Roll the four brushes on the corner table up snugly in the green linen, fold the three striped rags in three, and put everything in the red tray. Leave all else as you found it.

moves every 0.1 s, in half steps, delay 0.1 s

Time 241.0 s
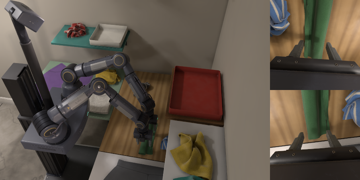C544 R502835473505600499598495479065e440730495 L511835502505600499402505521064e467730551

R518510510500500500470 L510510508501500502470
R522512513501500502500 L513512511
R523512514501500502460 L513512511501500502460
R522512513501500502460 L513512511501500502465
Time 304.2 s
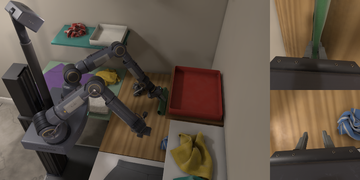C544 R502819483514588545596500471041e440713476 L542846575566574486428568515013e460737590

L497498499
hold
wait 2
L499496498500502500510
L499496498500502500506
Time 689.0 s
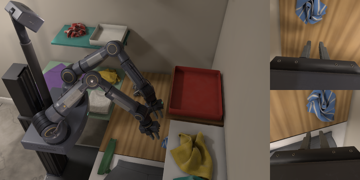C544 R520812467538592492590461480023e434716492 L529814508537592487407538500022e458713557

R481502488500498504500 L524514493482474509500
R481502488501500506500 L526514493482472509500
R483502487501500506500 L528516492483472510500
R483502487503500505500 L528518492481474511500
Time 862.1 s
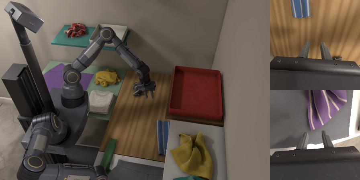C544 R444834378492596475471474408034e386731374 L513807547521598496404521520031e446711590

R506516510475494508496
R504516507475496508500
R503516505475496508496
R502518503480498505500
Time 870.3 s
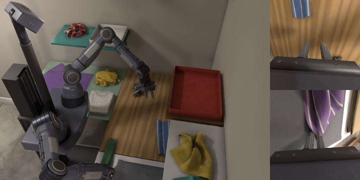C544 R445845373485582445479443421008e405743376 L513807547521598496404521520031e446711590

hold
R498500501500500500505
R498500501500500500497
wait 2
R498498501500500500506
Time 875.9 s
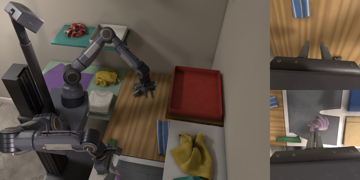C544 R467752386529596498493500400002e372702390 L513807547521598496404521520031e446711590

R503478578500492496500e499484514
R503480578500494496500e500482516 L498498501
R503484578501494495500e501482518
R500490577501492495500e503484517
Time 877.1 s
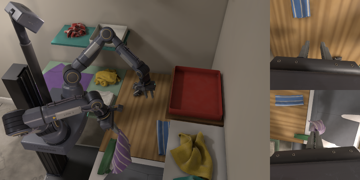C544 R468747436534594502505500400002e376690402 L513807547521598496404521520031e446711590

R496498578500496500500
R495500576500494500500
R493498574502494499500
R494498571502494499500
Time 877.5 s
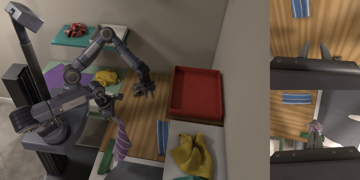C544 R467747452534594503509500400002e383689405 L513807547521598496404521520031e446711590

R493498570e546506507
R494500567500496500500
R495500561500494500500
R495498557
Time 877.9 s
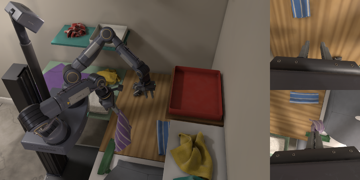C544 R467747467534594504512500401002e391689407 L513807547521598496404521520031e446711590

R493498554
R493498551502498499500
R495500550
R496502547e542508519
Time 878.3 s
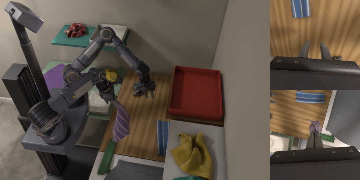C544 R466747478534594505514500401002e399690411 L513807547521598496404521520031e446711590

R495502545500500500500e542508519
R496502540
R494502536
R494502529
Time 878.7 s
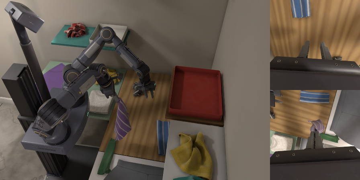C544 R465748488534594505514500401002e407691415 L513807547521598496404521520031e446711590

R496500516
hold
hold
hold
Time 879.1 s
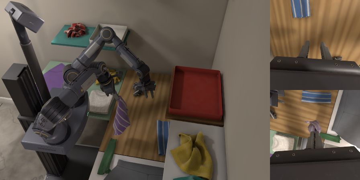C544 R465748491534594505514500401002e410691418 L513807547521598496404521520031e446711590

hold
hold
hold
hold
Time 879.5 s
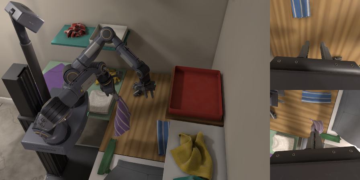C544 R465748491534594505514500401002e410691418 L513807547521598496404521520031e446711590

hold
hold
hold
hold
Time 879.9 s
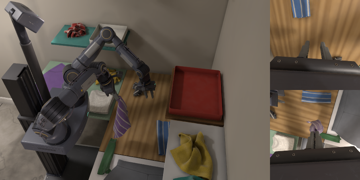C544 R465748491534594505514500401002e410691418 L513807547521598496404521520031e446711590

hold
hold
hold
hold
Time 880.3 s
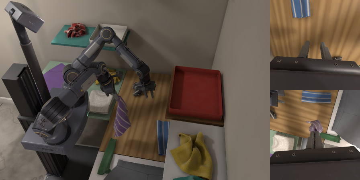C544 R465748491534594505514500401002e410691418 L513807547521598496404521520031e446711590

hold
hold
hold
hold
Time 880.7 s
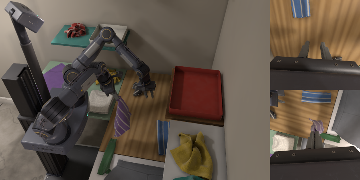C544 R465748491534594505514500401002e410691418 L513807547521598496404521520031e446711590

hold
hold
hold
hold
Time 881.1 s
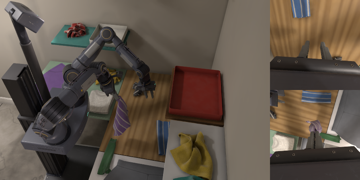C544 R465748491534594505514500401002e410691418 L513807547521598496404521520031e446711590

hold
hold
hold
hold
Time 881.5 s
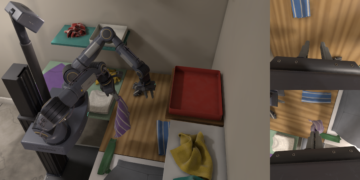C544 R465748491534594505514500401002e410691418 L513807547521598496404521520031e446711590

hold
hold
hold
hold
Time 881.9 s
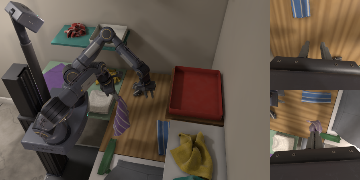C544 R465748491534594505514500401002e410691418 L513807547521598496404521520031e446711590

hold
hold
hold
hold
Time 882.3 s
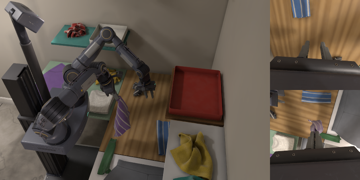C544 R465748491534594505514500401002e410691418 L513807547521598496404521520031e446711590

hold
hold
hold
hold
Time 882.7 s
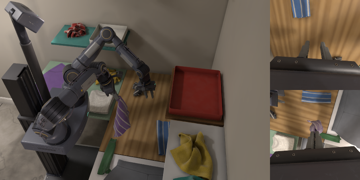C544 R465748491534594505514500401002e410691418 L513807547521598496404521520031e446711590

hold
hold
R499498494 L498494485496502505500
R500498488 L496490470491504508500
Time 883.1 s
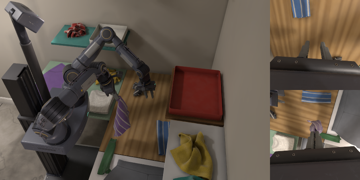C544 R465748491534594505514500401002e410691418 L513807547520598495404521520031e446711590

R501500483 L495490461489504509500
R503500482 L495488456489504509500
R503498482 L494486452489506509500
R503498482 L495486449489506509500
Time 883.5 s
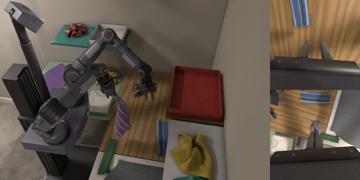C544 R466748487534594505514500401002e408691416 L512805539513598487404516522031e448713590

R502498480 L495486449491506508500e520520490
R504498479 L495486449491504508500
R505498478 L494484448489504509500
R504500476e495506489 L493486446489504509500
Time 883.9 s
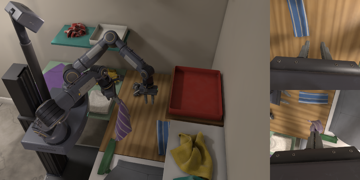C544 R467748483534594505514500401002e405690414 L512802528507598479404512525031e451716588

R504500476e494506487 L492486449489506509500
R503500475e493504488 L490488452489506509500
R505498474 L489486455486504508500
R507498470 L487488456485504509500
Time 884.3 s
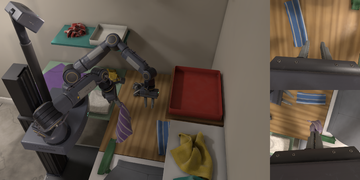C544 R469748478534594505514500401002e403691411 L510799517499596471404507528031e455719585

R509498464 L487488456484504508500
R509498462 L487490456484504508500
R510498459 L488488458482502509500
R512498458 L488488458482504509500
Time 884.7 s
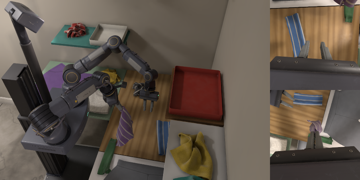C544 R471748470534594505514500401002e400691409 L508797508492591460405505530031e457723584

R511498456e490510483 L487490459482504509500
R511500456 L487490459485504509500
R512500458 L485490460485504509500
R510498463 L484488458482504509500
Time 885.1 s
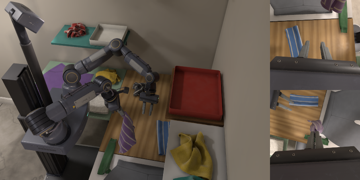C544 R474748461534594505514500401002e397693405 L506795499485585449405502532031e460728583

R507498470 L486490462482502509500
R506498471 L488488461482502509500
R506498475 L487490463484504508500
R504498479 L484488463484504505500
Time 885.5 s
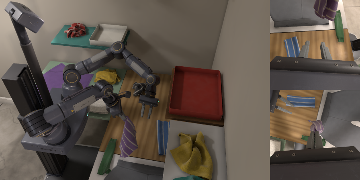C544 R476748454534594505514500401002e394693403 L503793490478576439406500534031e462733582

R503500482 L484488463484502505500
R502498485 L483490464485502507500
R502498485 L483490464484502508500
R501500486 L484490465483500506500e509534499
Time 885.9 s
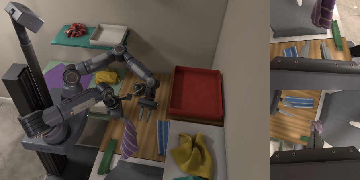C544 R478748450534594505514500401002e393694402 L500791482473568432407500536031e464737580

R502500487 L483490468484500505500
R501498490 L482490471484502505500
R501498490 L485490472483502506500
R499498491 L485494476485502507500
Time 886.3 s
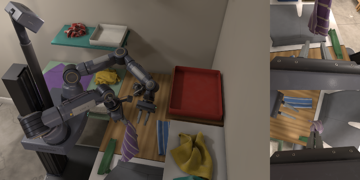C544 R478748448534594505514500401002e393694402 L497789475470558424407500537031e465743580

L492494486490502503500
R499498498
L498498501
hold
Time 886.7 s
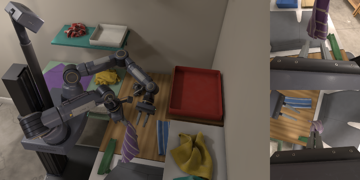C544 R479748447534594505514500401002e392694401 L496788473468553421407500538031e466747580

hold
hold
R497498502
hold
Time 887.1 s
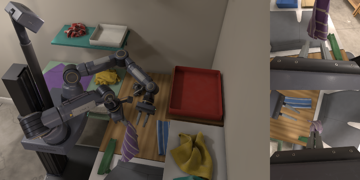C544 R479748447534594505514500401002e392694401 L496788473468553421407500538031e466747580

hold
hold
hold
hold
hold
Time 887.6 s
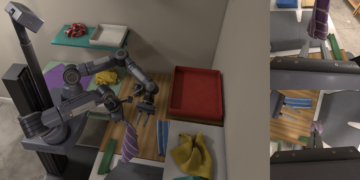C544 R479748447534594505514500401002e392694401 L496788473468553421407500538031e466747580

hold
L494504494498494501497
L493508488496488500500
L492512484494486501500
L491514482494488501500
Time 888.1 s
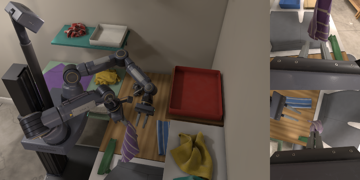C544 R479748447534594505514500401002e392694401 L495790471472551419405501532028e466748581

L492514479494488501500
L492514479494486501500
L490512480494486501500
L491510482494488501500
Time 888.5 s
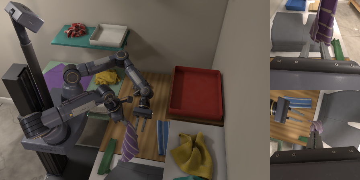C544 R479748447534594505514500401002e392694401 L494793466480547414403500523028e466750582

L494508483497494502497
L494508483500498500497
L494508483500500500497
L495508484
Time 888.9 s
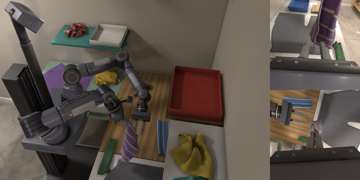C544 R479748447534594505514500401002e392694401 L493795462483546413402500519028e466752581

L496508486500500500497
L495506484
L493506485
L494506487
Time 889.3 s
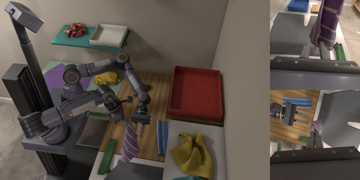C544 R479748447534594505514500401002e392694401 L492797459483545413402500519025e467753579

L495504489
L497502490
hold
hold
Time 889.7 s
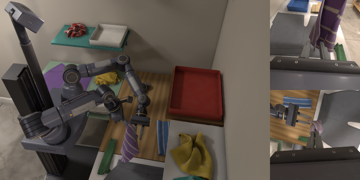C544 R479748447534594505514500401002e392694401 L492798456483545413402500519025e468754576

hold
L498500501500500500496
L497500499
L498500497
L498500497
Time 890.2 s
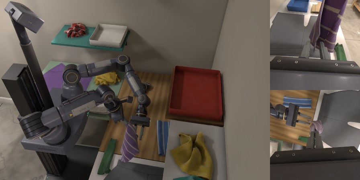C544 R479748447534594505514500401002e392694401 L492799456483545413402500519025e468754576

hold
L497500499499500498496
hold
L498500501500500500496
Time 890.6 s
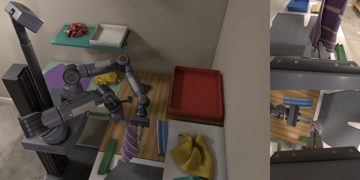C544 R479748447534594505514500401002e392694401 L492799456483545412402500519017e468755576

hold
L498498501500498500497
hold
L498498501500500500500
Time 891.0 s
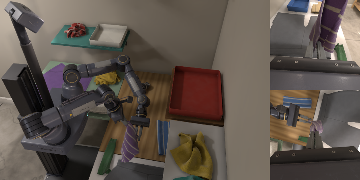C544 R479748447534594505514500401002e392694401 L492799456483545412402500519010e468755576

hold
L498498501500500500497
hold
L498500501500500500497
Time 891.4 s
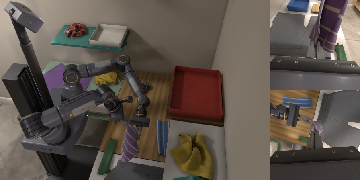C544 R479748447534594505514500401002e392694401 L492799456483545412402500519004e468755576

hold
L497498499500500500505
hold
L498498501500500500497
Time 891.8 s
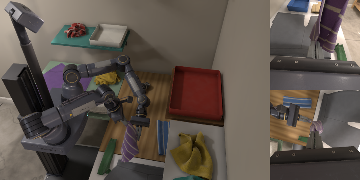C544 R479748447534594505514500401002e392694401 L492799456483545412402500519003e468755576

hold
hold
hold
L498498501499500498506
L498498501499500498506
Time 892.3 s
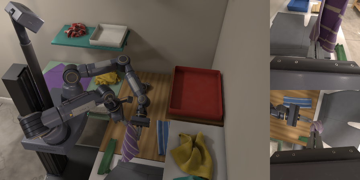C544 R479748447534594505514500401002e392694401 L492799456483545412402500519002e468755576

L498498501500500500500
hold
hold
hold
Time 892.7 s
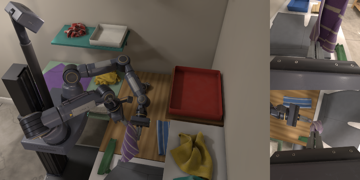C544 R479748447534594505514500401002e392694401 L492799456483545412402500519002e468755576

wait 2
R499502505496492500500e516510495 L498494515508500498500
R500504512492484502500 L499490533514500496500
R499506514490480503500 L501488544519502496500
R499506517492480502500 L500488547517502497500
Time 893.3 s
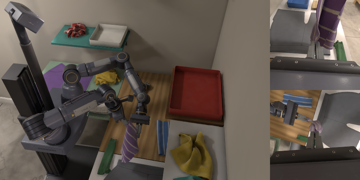C544 R479749448533594504521497402002e395695401 L492798460484551416402500519002e467750577

R499508517492480502500 L501484551517502497500
R497508518492480502500 L501484556519502496500
R497508518492482502500 L501484556519500496500
R500508519490482503500 L499484557519500496500
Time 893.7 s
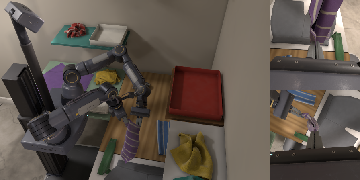C544 R479751452530595503535492407002e399697401 L493795471485562423402501520002e464739581

R501510521490480503500 L499484557518502499500
R499510522492480502500 L498482555517502497500
R496512521492480502500 L496484551517500494500
R495512522492478502500e529514501 L496486551520498490500
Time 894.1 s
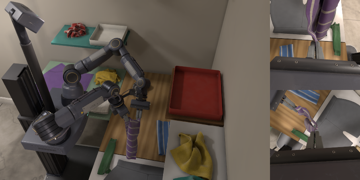C544 R479753456528596501548487413002e404698402 L493792483486572432402501521002e459729585

R494514525492476502500 L495486554519496489500e469454514
R495514526495478503500 L493484554519498489500e467456515
R493514530493478504500 L491484555519498489500
R492514529492478502500 L493484554519498489500
